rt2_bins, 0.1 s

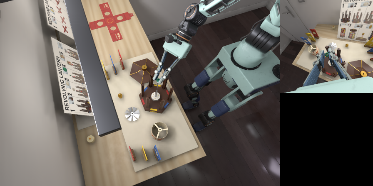R 501 -18 246, 62 37 -69, 51 -86 -1, 17. Base. Camera 692 307 893, -12 -40 -91, -94 34 -3

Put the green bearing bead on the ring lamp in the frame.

0 128 128 126 128 128 128 237 128 128 128
